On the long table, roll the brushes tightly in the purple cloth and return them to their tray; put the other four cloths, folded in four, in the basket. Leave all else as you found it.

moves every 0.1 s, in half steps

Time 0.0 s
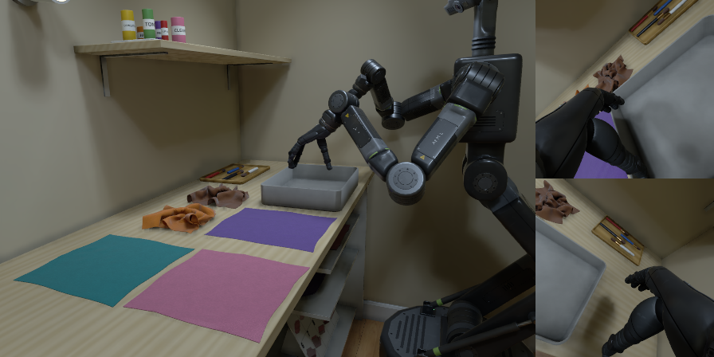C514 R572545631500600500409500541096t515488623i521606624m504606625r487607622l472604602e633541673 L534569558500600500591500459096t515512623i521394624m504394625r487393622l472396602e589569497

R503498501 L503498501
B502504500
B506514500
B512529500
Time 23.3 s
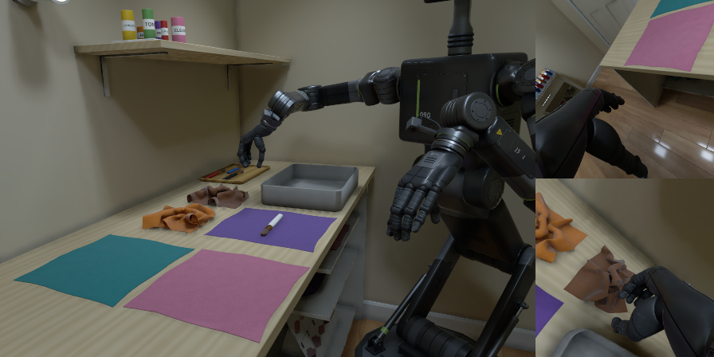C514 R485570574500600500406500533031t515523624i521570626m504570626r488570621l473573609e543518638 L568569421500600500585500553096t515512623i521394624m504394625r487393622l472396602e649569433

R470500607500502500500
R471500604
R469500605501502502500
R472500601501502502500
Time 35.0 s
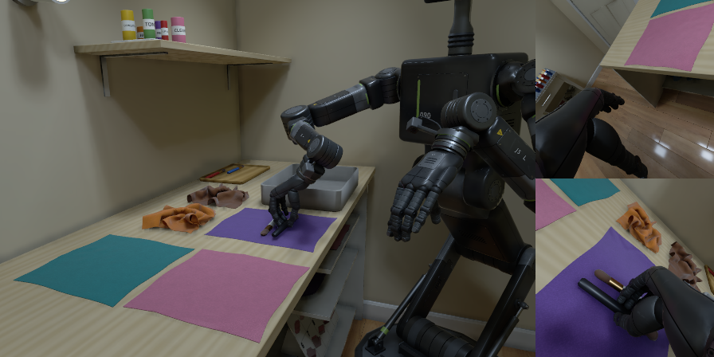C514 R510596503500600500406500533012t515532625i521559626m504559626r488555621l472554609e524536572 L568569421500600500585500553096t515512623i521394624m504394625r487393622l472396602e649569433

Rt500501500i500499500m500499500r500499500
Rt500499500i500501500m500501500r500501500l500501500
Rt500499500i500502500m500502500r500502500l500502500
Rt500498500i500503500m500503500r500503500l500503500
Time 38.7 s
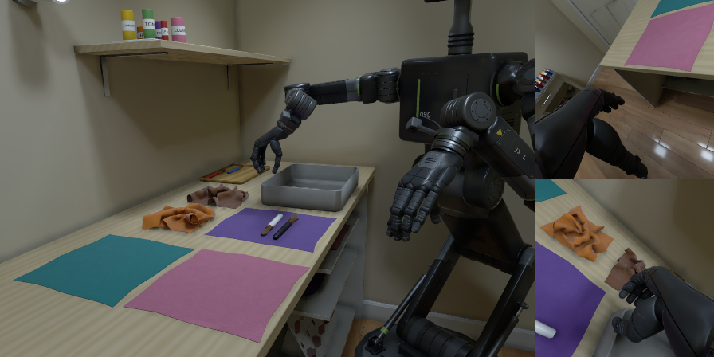C514 R498569549500600500406500533031t515524624i521570625m504571625r488571622l472572609e528517618 L568569421500600500585500553096t515512623i521394624m504394625r487393622l472396602e649569433

R477500597
R476500600
R475498603
R474498605
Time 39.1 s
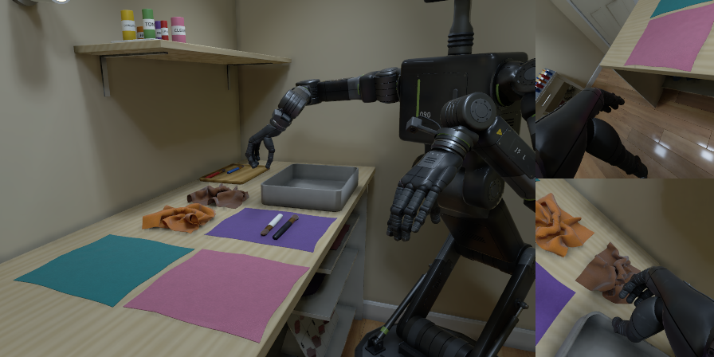C514 R493570567500600500406500533031t515524624i521570625m504571625r488571622l472572609e539514635 L568569421500600500585500553096t515512623i521394624m504394625r487393622l472396602e649569433

R474500605
R473500608
R473500608
R474500605
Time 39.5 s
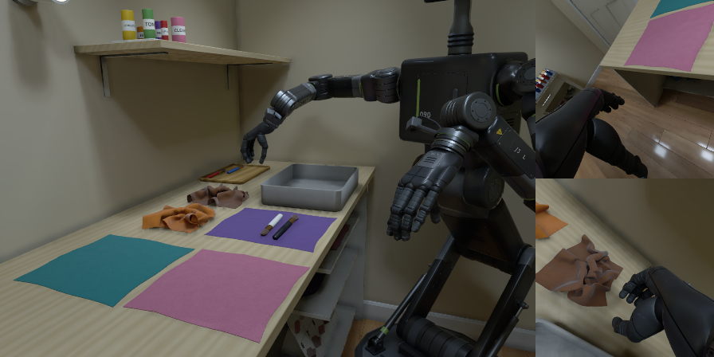C514 R487570592500600500406500533031t515524624i521570625m504571625r488571622l472572609e553509648 L568569421500600500585500553096t515512623i521394624m504394625r487393622l472396602e649569433

R473498608
R474498605e554488533
R474500605e549496527
R473500603e538494518
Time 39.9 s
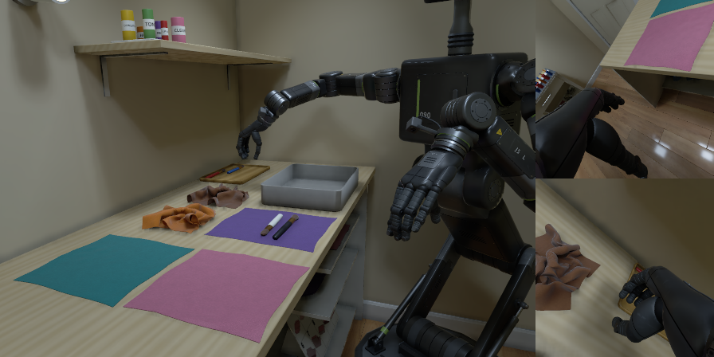C514 R481570614500600500406500533031t515524624i521570625m504571625r488571622l472572609e564506654 L568569421500600500585500553096t515512623i521394624m504394625r487393622l472396602e649569433

R474498601e530490513
R475498598e527492512
R474498596
R475500594
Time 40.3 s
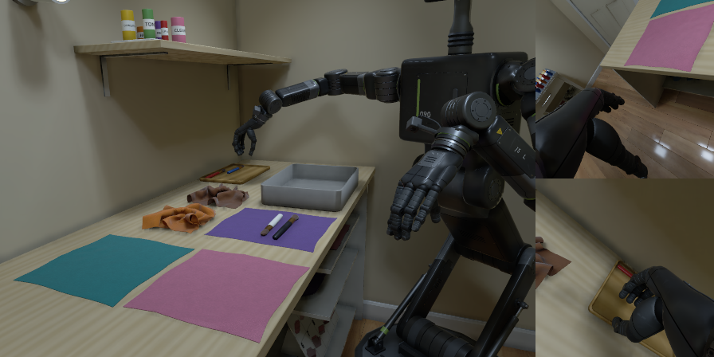C514 R475571634500600499405500533031t515524624i521570625m504571625r488571622l472572609e570505657 L568569421500600500585500553096t515512623i521394624m504394625r487393622l472396602e649569433

R477500593
R477498588
R477498584
R479502581
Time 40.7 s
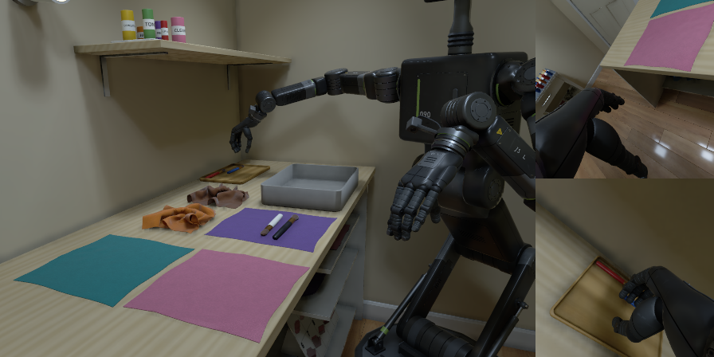C514 R471571650500600499406500533031t515524624i521570625m504571625r488571622l472572609e570504657 L568569421500600500585500553096t515512623i521394624m504394625r487393622l472396602e649569433

R480504579
R478510575
R478518570
R481528561
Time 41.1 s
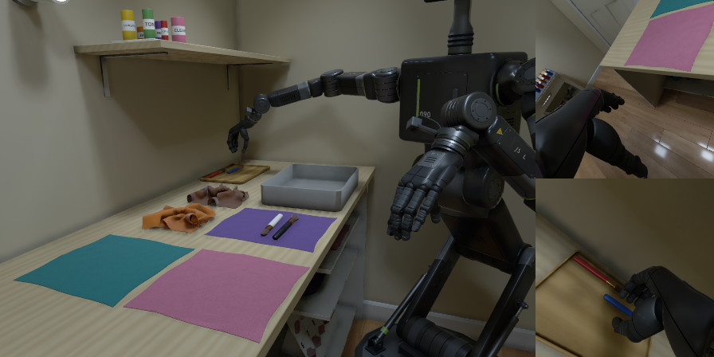C514 R466574668500600499406500533031t515524624i521570625m504571625r488571622l472572609e566506655 L568569421500600500585500553096t515512623i521394624m504394625r487393622l472396602e650569433

R481536556
R481542547
R484546544
R484548539
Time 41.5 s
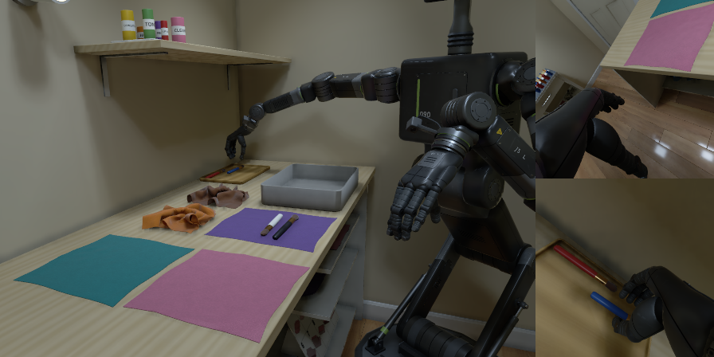C514 R463584678500600499405501533031t515524624i521570625m504571625r488571622l472572609e558509651 L568569421500600500585500553096t515512623i521394624m504394625r487393622l472396602e650569433

R485544537
R490526522
hold
R502498499
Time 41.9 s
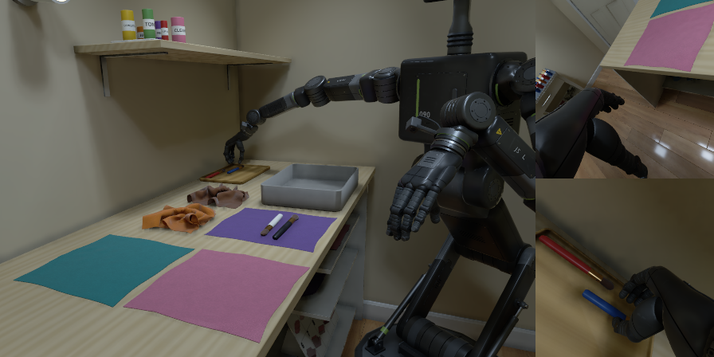C514 R461589682500600499405500533031t515524624i521570625m504571625r488571622l472572609e550513646 L568569421500600500585500553096t515512623i521394624m504394625r487393622l472396602e650569433

hold
hold
R501506497
R499516498
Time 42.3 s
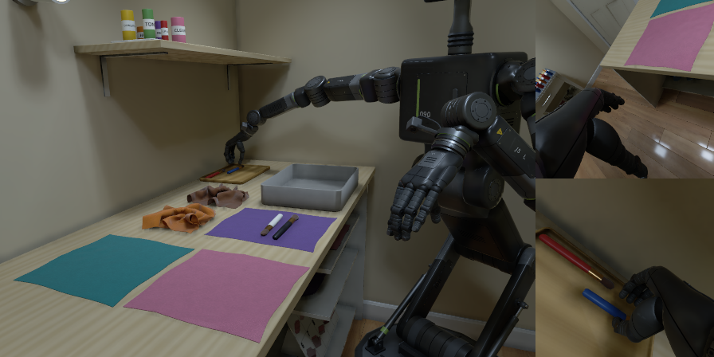C514 R461590682500600500405500533031t515524624i521570625m504571625r488571622l472572609e550513645 L568569421500600500585500553096t515512623i521394624m504394625r487393622l472396602e650569433

R499524498
R501526497
R501524497
R502520499
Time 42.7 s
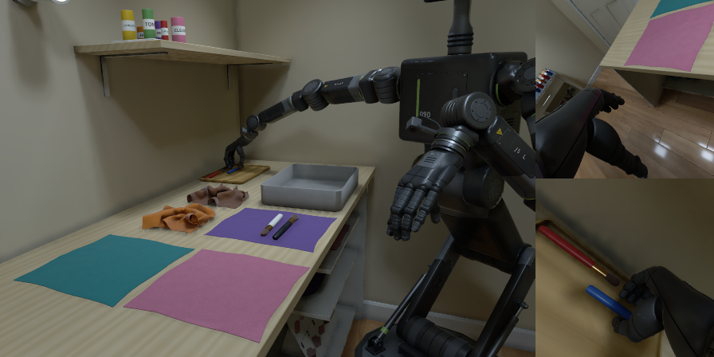C514 R461595682500600499406500533031t515524624i521570625m504571625r488571622l472572609e548517643 L568569421500600500585500553096t515512623i521394624m504394625r487393622l472396602e650569433

R501512497
R501502497
hold
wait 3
R501494493
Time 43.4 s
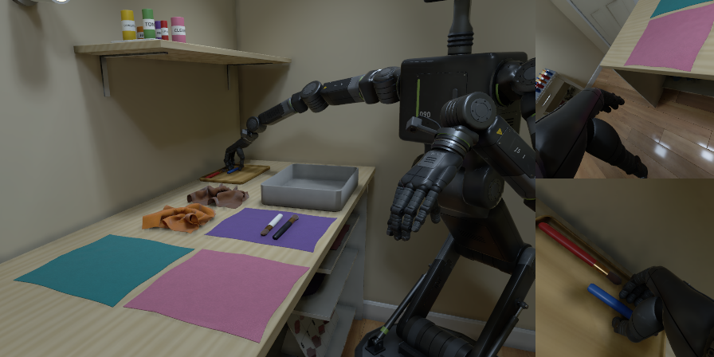C514 R461597682500600499406500533031t515524624i521570625m504571625r488571622l472572609e547518642 L568569421500600500585500553096t515512623i521394624m504394625r487393622l472396602e650569433

hold
hold
hold
Rt500503500i500498500m500497500r500496500l500496500
Rt500504500i500497500m500496500r500495500l500495500
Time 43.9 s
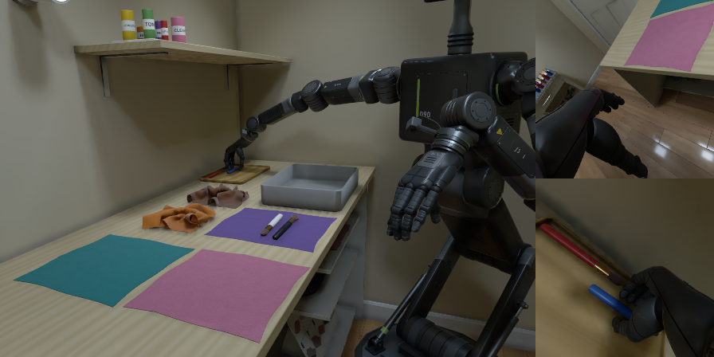C514 R460597682500600499406500533030t515524624i521570625m504570625r488570622l472572609e547517642 L568569421500600500585500553096t515512623i521394624m504394625r487393622l472396602e650569433

Ri500497500m500496500r500495500l500495500
Rt500503500i500497500m500496500r500495500l500495500
Rt500503500i500497500m500496500r500495500l500495500
Ri500497500m500496500r500495500l501494500
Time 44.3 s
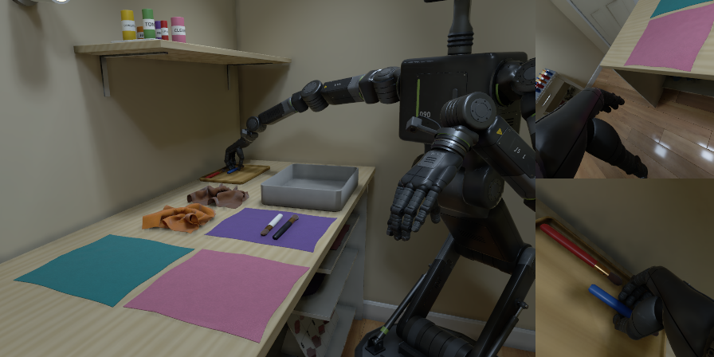C514 R460597682500600499406500533022t515528624i521566625m504565625r488564622l472566609e547517642 L568569421500600500585500553096t515512623i521394624m504394625r487393622l472396602e650569433

Rt500503500i500497500m500496500r500495500l501494500
Rt500503500i500497500m500496500r500495500l500494500
Rt500503500i500497500m500496500r500495500l500495500
Rt500503500i500496500m500495500r500495500l500495500
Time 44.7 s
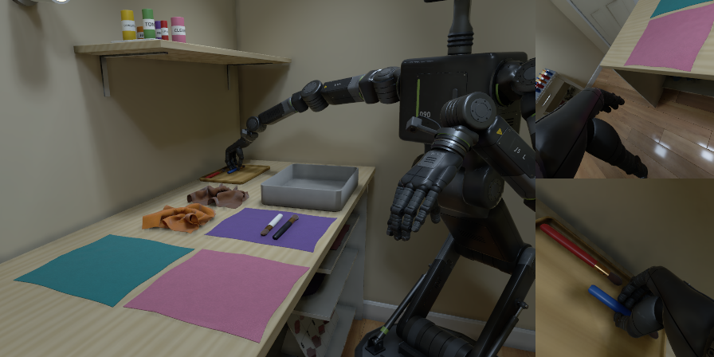C514 R460597682500600499406500533014t515532624i521562625m504560625r488557622l472557609e547517642 L568569421500600500585500553096t515512623i521394624m504394625r487393622l472396602e650569433

Rt500498500m500501500r500494500l500496500
Ri500496500
R501498497t500505499i500500499m501499500r500501500l500502500
Rt500511498i500499499m501496499r500504500
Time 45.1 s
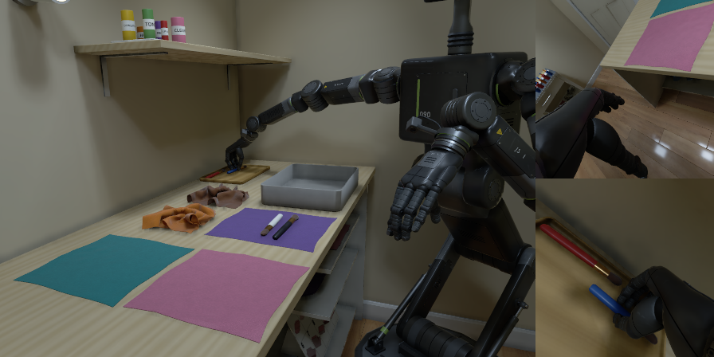C514 R460597682500600499406500533015t515530624i521559625m504560625r487552622l472554609e547517642 L568569421500600500585500553096t515512623i521394624m504394625r487393622l472396602e650569433

Rr500503500
Rt500507498r500500499
Ri500497499
Rr500499499
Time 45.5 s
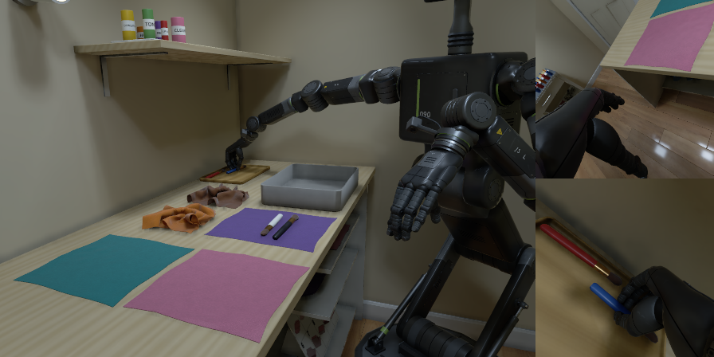C514 R460597682500600499406500533012t516533624i521561625m504559625r487555621l472556609e547518642 L568569421500600500585500553096t515512623i521394624m504394625r487393622l472396602e650569433

hold
R501496497
R503478497
R507454495
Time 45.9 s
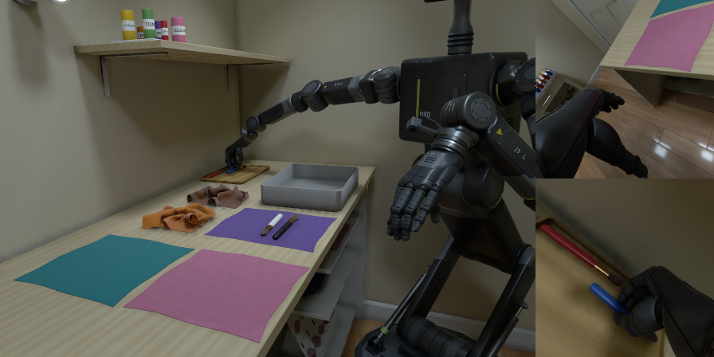C514 R460597682500600499405500533012t516533624i521561625m504559625r487554621l472556609e548517643 L568569421500600500585500553096t515512623i521394624m504394625r487393622l472396602e650569433

R508434494
R509428490
R510430483
R512434473
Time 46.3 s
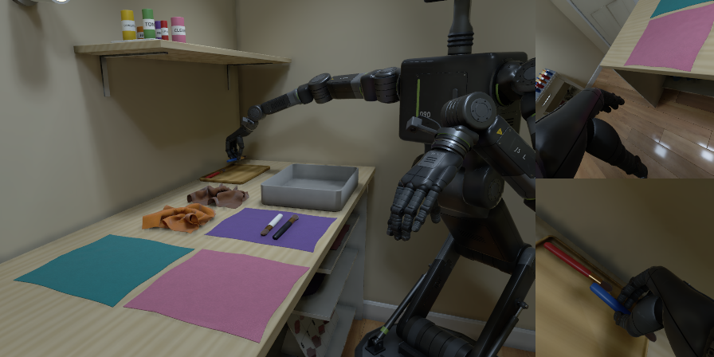C514 R462582680500600500406500533012t515533624i521561625m504559625r487554621l472556609e555510649 L568569421500600500585500553096t515512623i521394624m504394625r487393622l472396602e650569433

R516446456e546488530
R518458442e542492526
R519472428e537496521
R519482424
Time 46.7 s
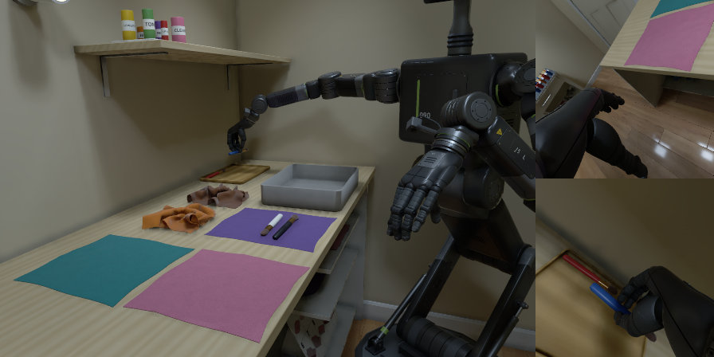C514 R465574672500600500406500533012t515533624i521561625m504559625r487554621l472556609e565507655 L568569421500600500585500553096t515512623i521394624m504394625r487393622l472396602e649569433

R521492417
R520494415
R520494411
R522496410
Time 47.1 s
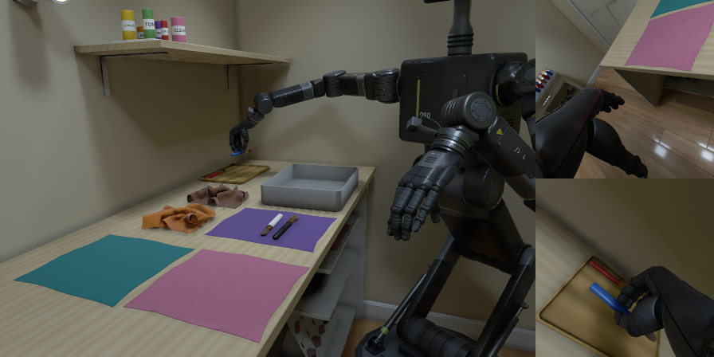C514 R469573653500600500406500533012t515533624i521561625m504559625r487554621l472556609e569506657 L568569421500600500585500553096t515512623i521394624m504394625r487393622l472396602e649569433

R522496405499498498500
R523496403
R524494400
R523494398
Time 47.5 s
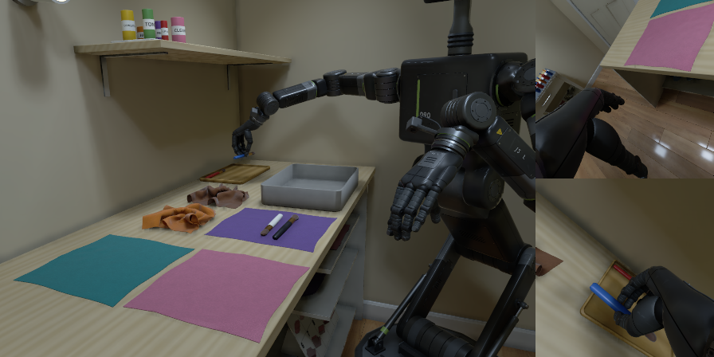C514 R473572636500600500405500532012t515533624i521561625m504559625r487554621l472556609e568506656 L568569421500600500585500553096t515512623i521394624m504394625r487393622l472396602e649569433

R525496396
R526496393500498500500
R526496393
R525494391
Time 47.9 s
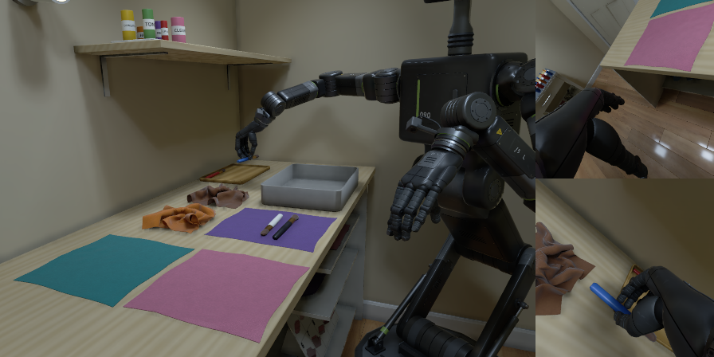C514 R479571613500600500405500532012t515533624i521561625m504559625r487554621l472556609e563507654 L568569421500600500585500553096t515512623i521394624m504394625r487393622l472396602e649569433

R525494391
R528494388
R527496390
R527494390
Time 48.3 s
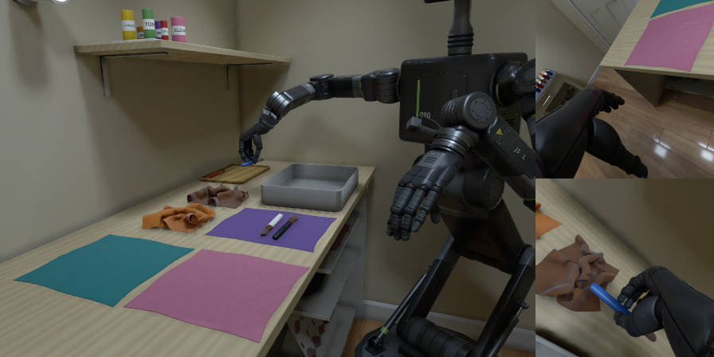C514 R484571591500600500405500532012t515533624i521561625m504559625r487554621l472556609e553510648 L568569421500600500585500553096t515512623i521394624m504394625r487393622l472396602e649569433

R527494392500498500500e436512447
R527494392
R526494395
R526496395
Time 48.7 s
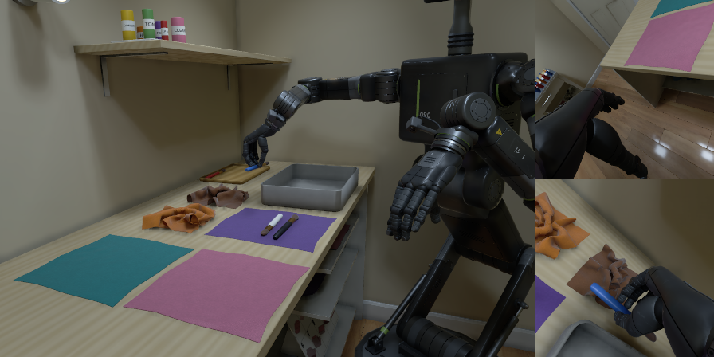C514 R489570569500600500405500531012t515533624i521561625m504559625r487554621l472556609e540512636 L568569421500600500585500553096t515512623i521394624m504394625r487393622l472396602e649569433

R525496397
R525494402499498498500
R524494405e452506420
R523494407e457504416
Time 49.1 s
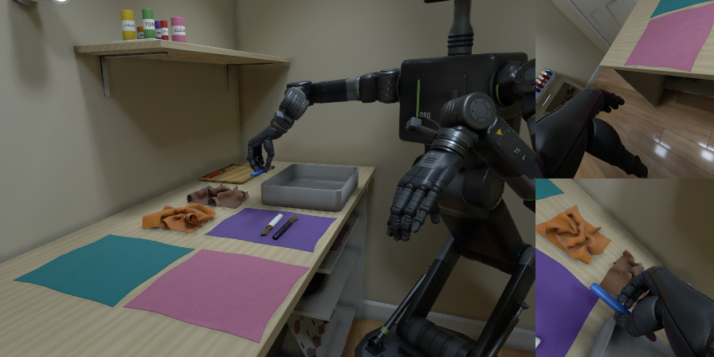C514 R494569549500600500405500530012t515533624i521561625m504559625r487554621l472556609e529515620 L567569421500600500585500553096t515512623i521394624m504394625r487393622l472396602e649569433

R522496410e462502416
R524496414
R523500416
R520504421
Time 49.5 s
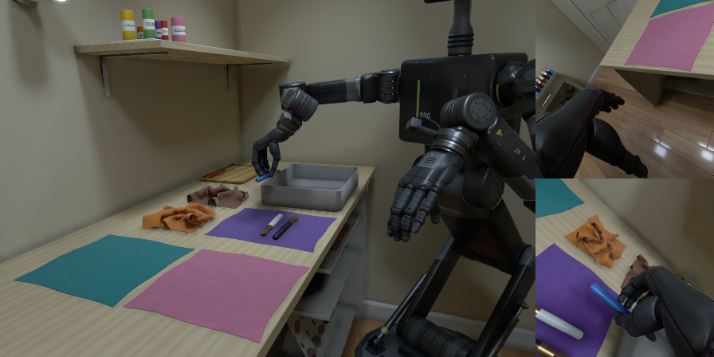C514 R499569531500600500405500530012t515533624i521561625m504559625r487554621l472556609e522516603 L568569421500600500585500553096t515512623i521394624m504394625r487393622l472396602e649570433

R519516424
R517524429
R516532436
R515540443
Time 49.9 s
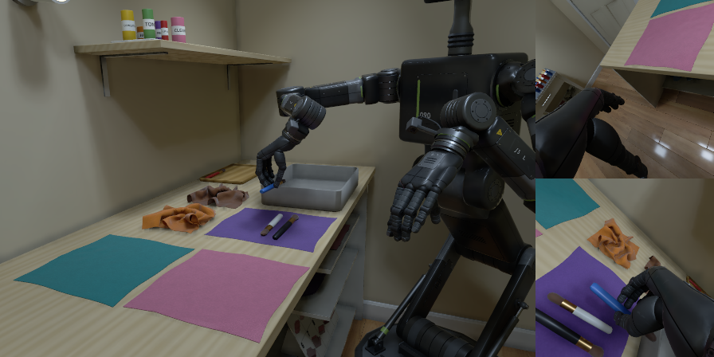C514 R502574516501600500405501530012t515533624i521561625m504559625r487554621l472556609e520520588 L568569421500600500585500553096t515512623i521394624m504394625r487393622l472396602e649570433

R512544451e501520447
R511548454
R510548457
R510546458
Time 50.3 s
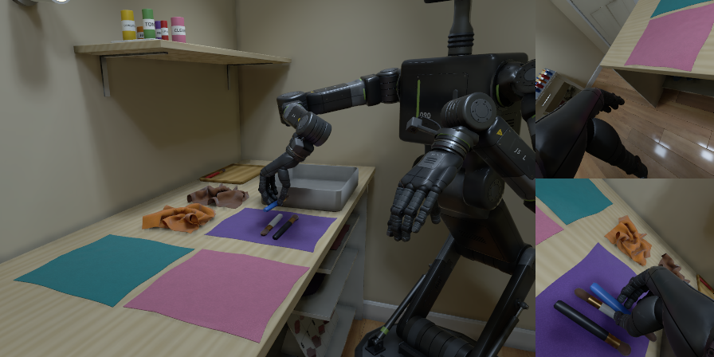C514 R504583507501600500405501530012t515533624i521561625m504559625r487554621l472556609e521525577 L568569421500600500585500553096t515512623i521394624m504394625r487393622l472396602e649570433

R507532471
R503514488
hold
hold
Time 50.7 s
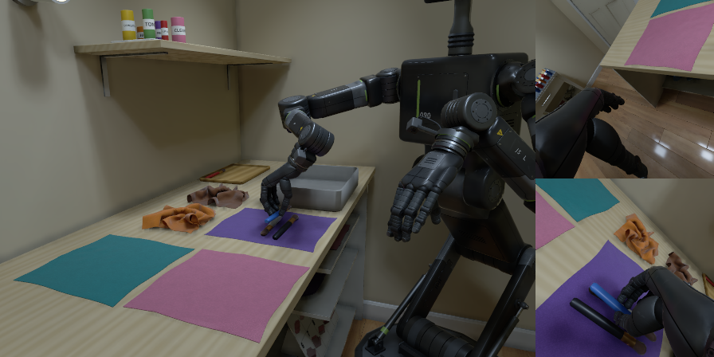C514 R505588502500600500405500530012t515533624i521561625m504559625r487554621l472556609e522528573 L568569421500600500585500553096t515512623i521394624m504394625r487393622l472396602e649570433

hold
Rt499505499m500496498
hold
R502500504
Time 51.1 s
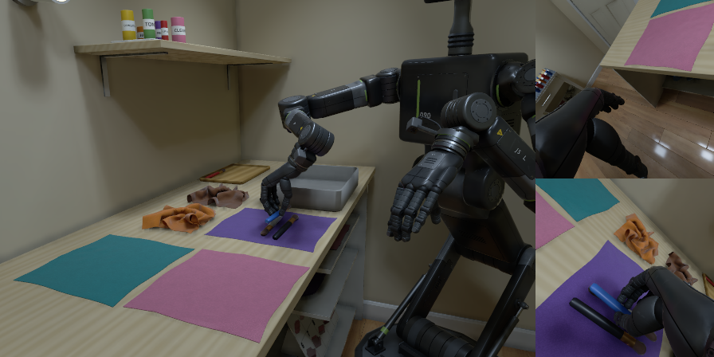C514 R505588502500600500405500530012t515533624i521561625m504559625r487554621l472556609e522528573 L568569421500600500585500553096t515512623i521394624m504394625r487393622l472396602e649570433

R502500506
hold
hold
hold
R500506500500496500500
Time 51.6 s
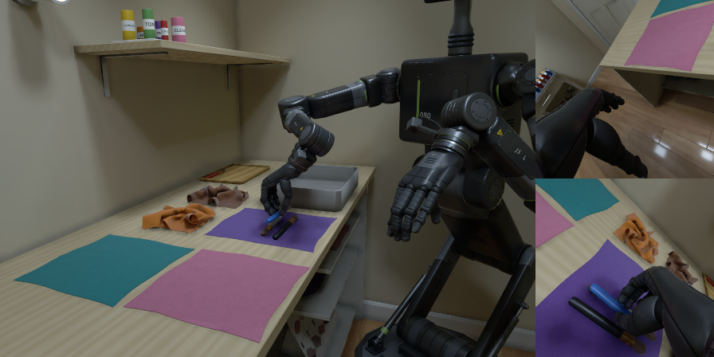C514 R505589503500600500405500530012t515533624i521561625m504559625r487554621l472556609e522528573 L568569421500600500585500553096t515512623i521394624m504394625r487393622l472396602e649570433

R500514500500494500500
R501520502500492500500t501506499
R501516502501492502500
R501510502
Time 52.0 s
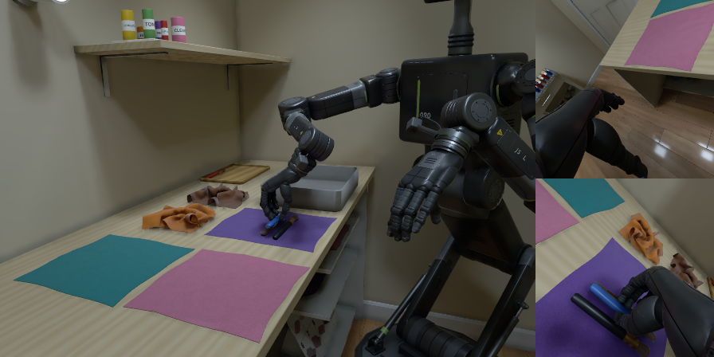C514 R505592503500600500403500526011t515533624i521561625m504558625r487554621l472556609e522529574 L568569421500600500585500553096t515512623i521394624m504394625r487393622l472396602e649570433

R501502502498498501500
Rt500505498i499498500m500499500l500499500
Rt500504499i499498500m500499501
Rt499501501i500500501m500498501r500497501l500497500
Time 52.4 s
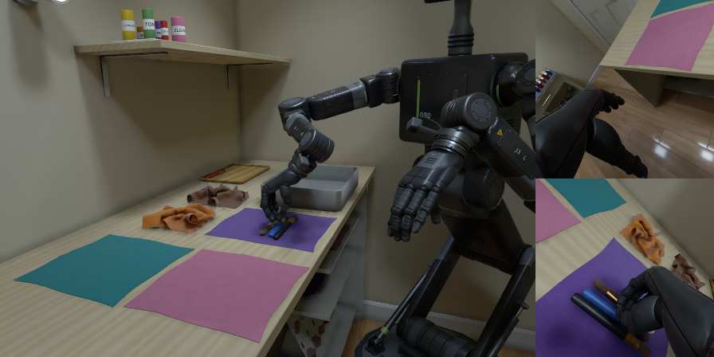C514 R505593503500600500403500524001t516540622i521557624m504555624r487554621l472556609e522530574 L568569421500600500585500553096t515512623i521394624m504394625r487393622l472396602e649570433

Rt499499502i500499501m500497501
Rt499491502i501504501m500507501r500508500l500506500
Rt500488500i500508500m500512500r500511500l500512500
Rt500490500
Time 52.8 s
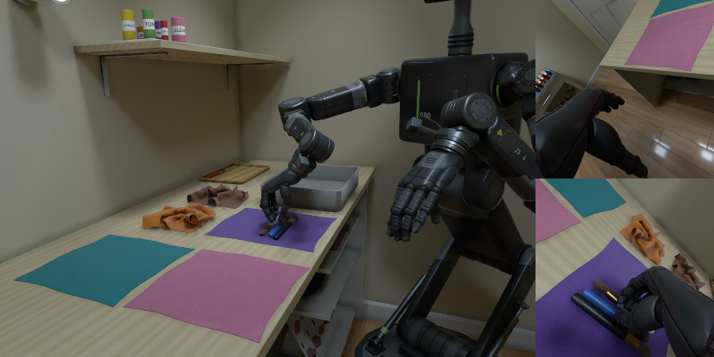C514 R505593503500600500403500524012t515533625i521561625m504560625r487559622l472560610e522530575 L568569421500600500585500553096t515512623i521394624m504394625r487393622l472396602e649570433

Rr500507500l501507500
Rl501504500
hold
hold
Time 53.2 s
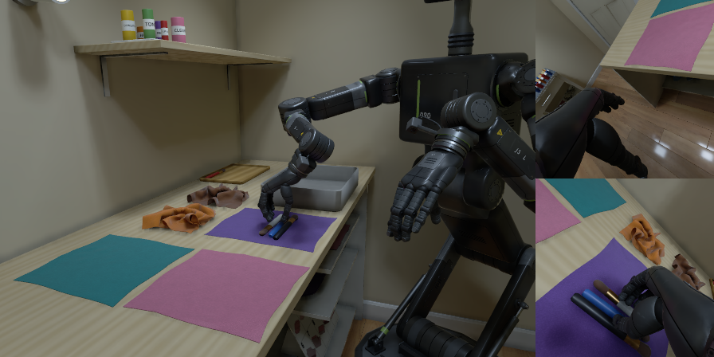C514 R505593503500600500403500524022t515528624i521566625m504565625r487566622l473568610e522530575 L568569421500600500585500553096t515512623i521394624m504394625r487393622l472396602e649570433

hold
R500472500t500494500i500505500m500506500r500505500l500506500
R500446500i500506500r500506500e493468499
R501428502
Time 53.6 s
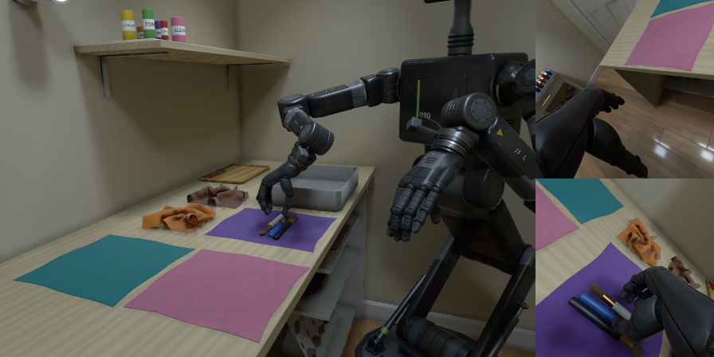C514 R504586503500600499403500524032t515523624i521570625m504571625r487571622l473573610e521527575 L568569421500600500585500553096t515512623i521394624m504394625r487393622l472396602e649569433

R501430506
R495434519
R491442534502502499500
R484456553501502502500
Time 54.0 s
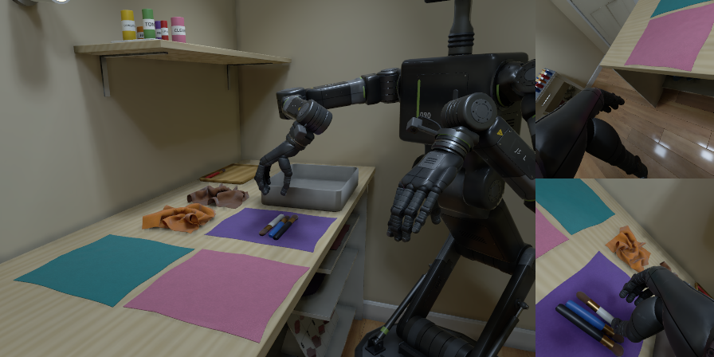C514 R503574507500600500403500525034t515522624i521572625m504571625r487572622l473574610e520521579 L568569421500600500585500553096t515512623i521394624m504394625r487393622l472396602e649569433

R478470566
R476484576501502502500e502484571
R476492580501502502500e507484576
R475498583502502504500
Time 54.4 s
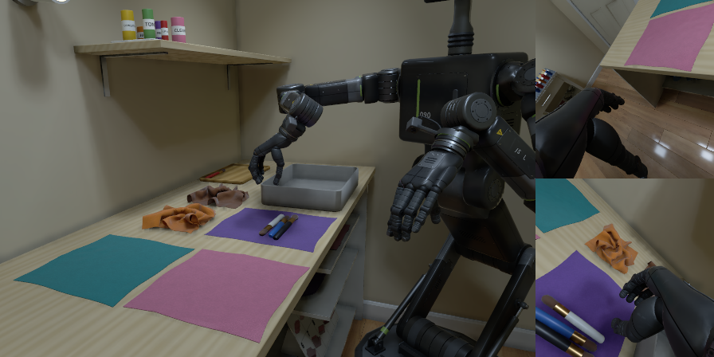C514 R498571522498600500403498526034t515522624i521572625m504571625r487572622l473574610e520517593 L568569421500600500585500553096t515512623i521394624m504394625r487393622l472396602e649569433

R474498585
R472500591502502504500
R470498592
R471498593502502504500
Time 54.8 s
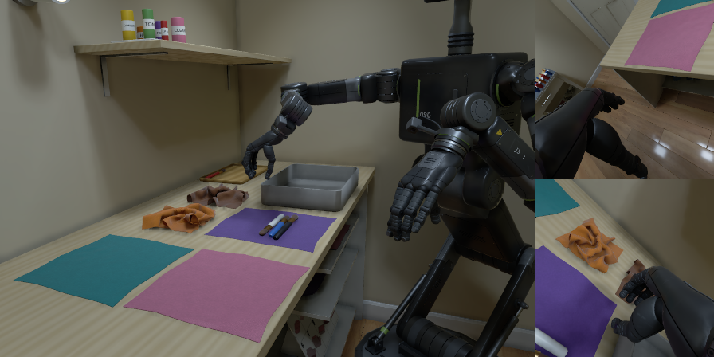C514 R492571540496600501404496527034t515522624i521572625m504571625r487572622l473574610e525516610 L568569421500600500585500553096t515512623i521394624m504394625r487393622l472396602e649569433

R470498598502502504500e537484584
R469498600502502504500
R468498601502502504500
R467498604502502504500
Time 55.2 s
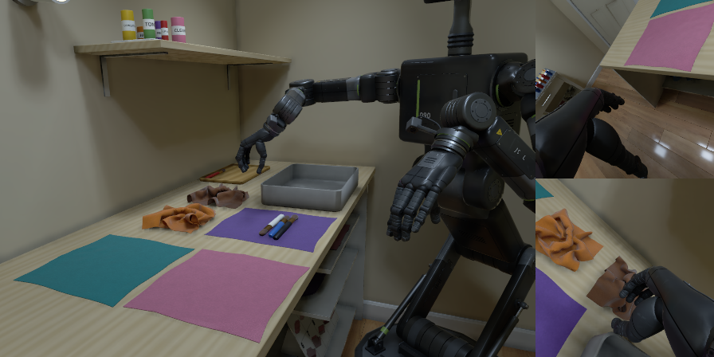C514 R485571561493600502404493528034t515522624i521572625m504571625r487572622l473574610e533514627 L568569421500600500585500553096t515512623i521394624m504394625r487393622l472396602e649570433

R467498604502502504500
R467498606502502504500
R468498603502502504500
R468498603501502506500
